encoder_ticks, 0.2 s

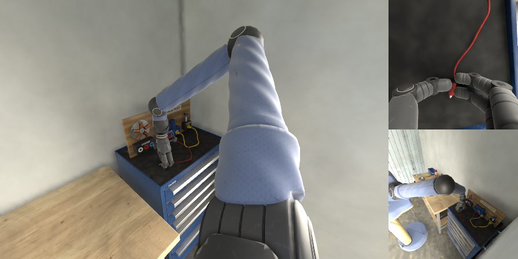R joints -23 120 -6 110 -51 15 -27, 570 -677 1, 1 -1 -100, -84 54 -1, 3, tips 0 -14 157, 15 12 158, -15 12 158. Torso joints 717. Base. Head -64 27. Camera 95 -91 603, 39 -80 -46, -90 -44 0
1790,3414,1979,3303,1463,2217,1739,3,0,-14,157,15,12,158,-15,12,158,717,0,0,2048,1323,2355

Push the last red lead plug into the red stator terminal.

1808,3421,1972,3308,1456,2227,1743,0,0,-5,152,15,3,155,-15,3,155,718,0,0,2048,1323,2355
